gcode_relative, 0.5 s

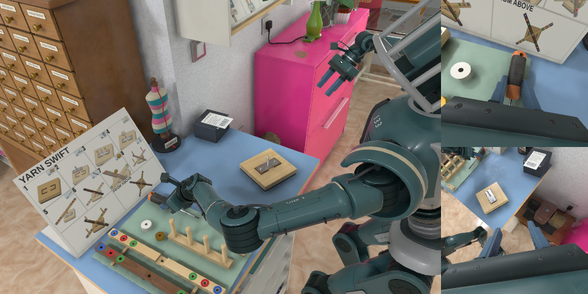R 401 -247 238, 38 52 -77, 81 -59 0, 55. L 629 387 29, 70 13 -71, 19 -98 0, 30. Base. Camera -50 834 909, 52 -57 -64, -77 -64 -6

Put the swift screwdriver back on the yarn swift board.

T2 G91 G1 X0.1 Y-0.7 Z-6.7 A0.0 B0.0 C0.0 S1.4
